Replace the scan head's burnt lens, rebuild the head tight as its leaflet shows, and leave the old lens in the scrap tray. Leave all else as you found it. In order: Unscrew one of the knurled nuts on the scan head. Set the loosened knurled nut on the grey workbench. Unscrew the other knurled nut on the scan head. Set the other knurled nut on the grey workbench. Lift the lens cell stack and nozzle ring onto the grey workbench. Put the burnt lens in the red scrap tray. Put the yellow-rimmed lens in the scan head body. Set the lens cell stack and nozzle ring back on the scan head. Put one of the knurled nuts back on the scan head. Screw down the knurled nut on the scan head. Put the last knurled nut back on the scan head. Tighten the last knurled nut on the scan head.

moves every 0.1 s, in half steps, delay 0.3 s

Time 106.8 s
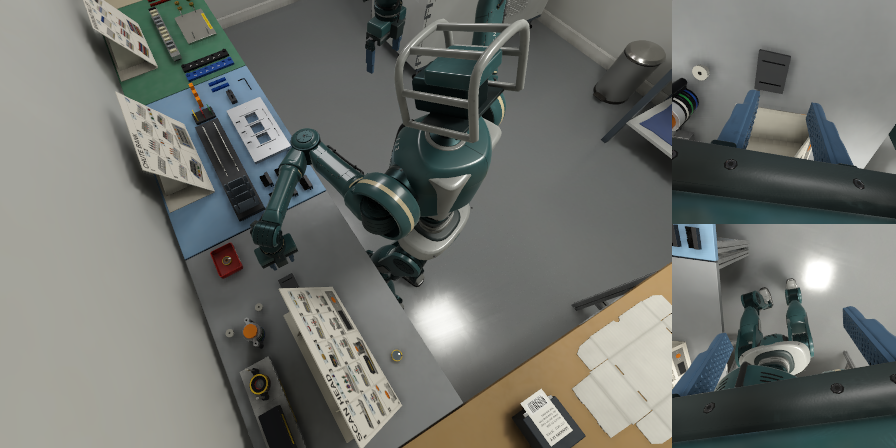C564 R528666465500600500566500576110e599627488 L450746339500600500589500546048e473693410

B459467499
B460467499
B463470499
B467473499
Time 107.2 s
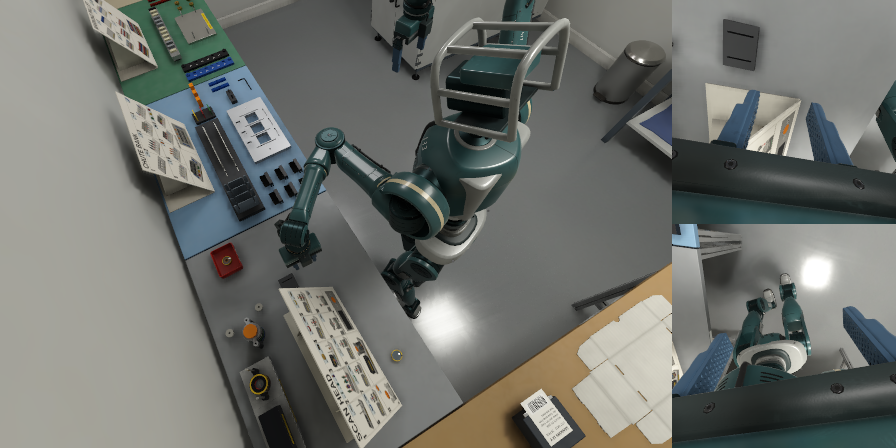C564 R548666465500600500566501575110e618627488 L469745339500600500589500545048e492693410

B473478500
B480483500
B489491500
hold
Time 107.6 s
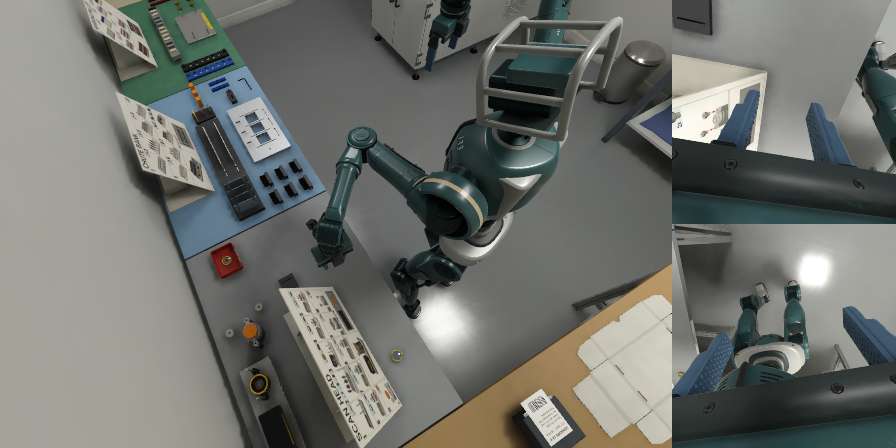C564 R570666465499600500566501575110e640627487 L490745339500600500589500545048e513693410

hold
hold
hold
hold
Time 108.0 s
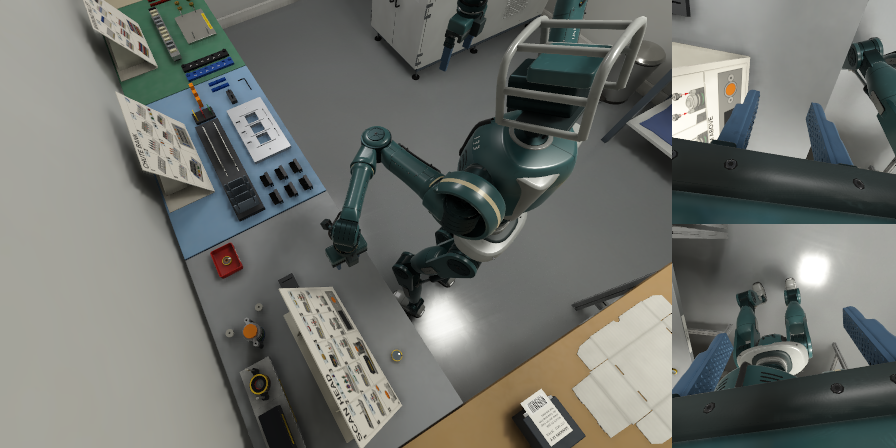C564 R578666465499600500566501575110e648627487 L498745338500600500589500545048e521693410

hold
hold
L511506483
L523512462
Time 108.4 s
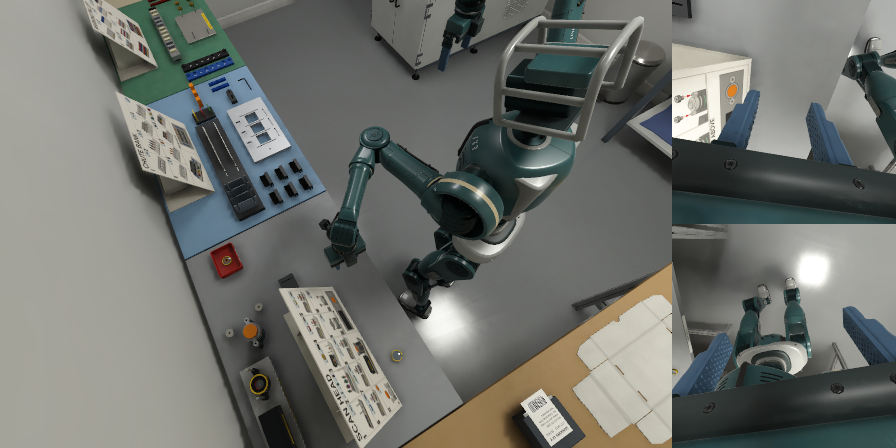C564 R577666465499600500566501575110e647627487 L497745338500600500589500545048e520693410

L535520443
L544526429
L547528422
L548528420
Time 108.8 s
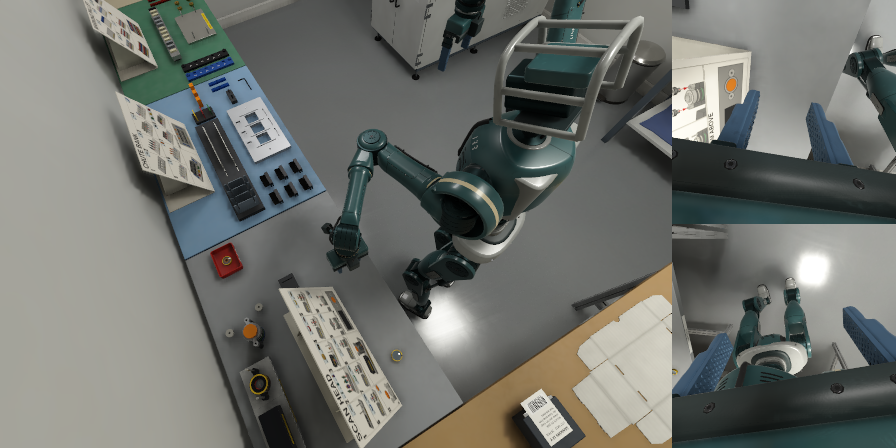C564 R577666465499600500566501575110e647627487 L500746334500600500589500545048e518694407

L550528420
L550528420
L548528420
L548528420
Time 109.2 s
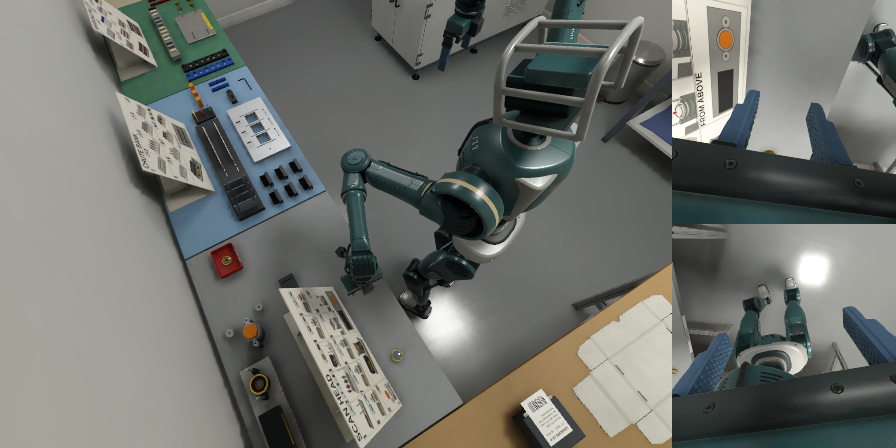C564 R577666465499600500566501575110e647627487 L510753318500600500589500545048e506700393

L550526420498500499500
L550526419e487532399
L549528418e494528397
L547530422e501522402
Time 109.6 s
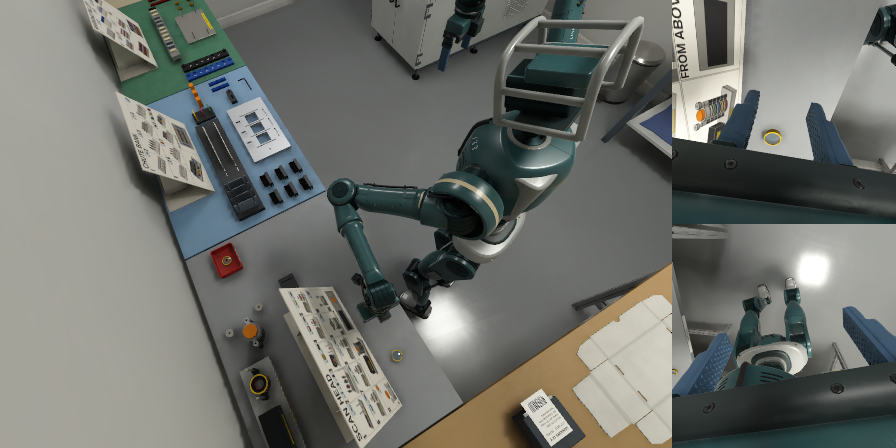C564 R577666465499600500566501575110e647627487 L520759300500600501589500545048e497706371

L542540430
L534550445
L521550467
L509542486
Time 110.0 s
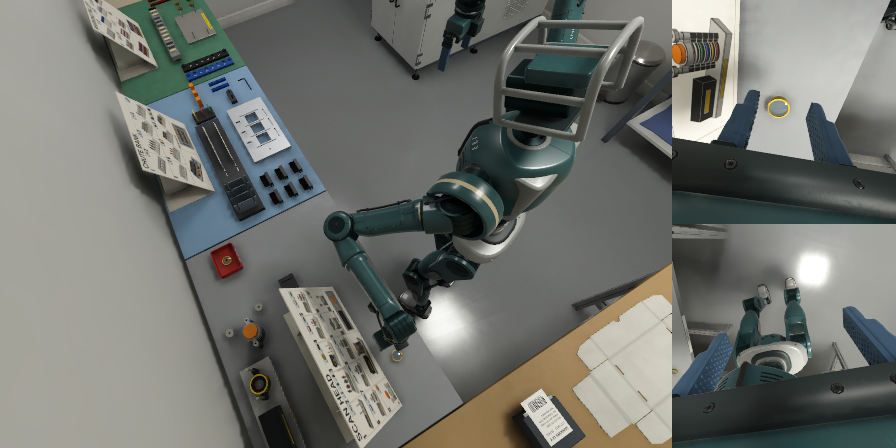C564 R577666464499600499566501575110e647627487 L531765283500600501589500545048e496712349

L503524497
hold
hold
hold
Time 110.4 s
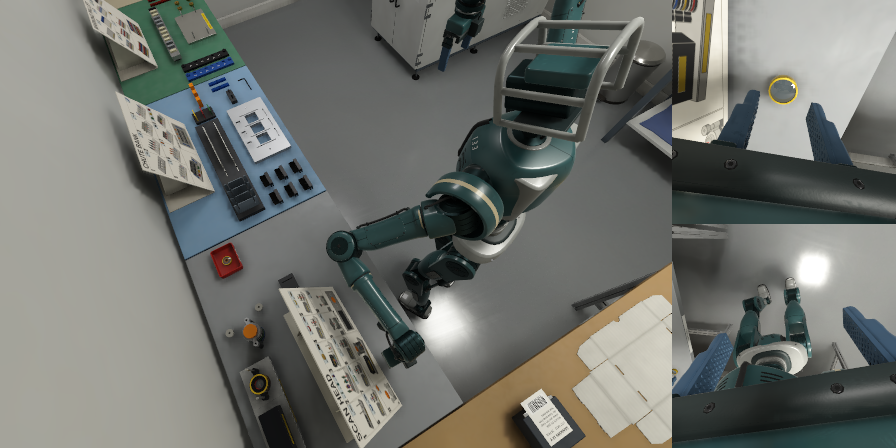C564 R577666464499600500566501575110e647627487 L536776275500600501589500545048e498715338

L498518499
L499536497
L501536498
L501528498
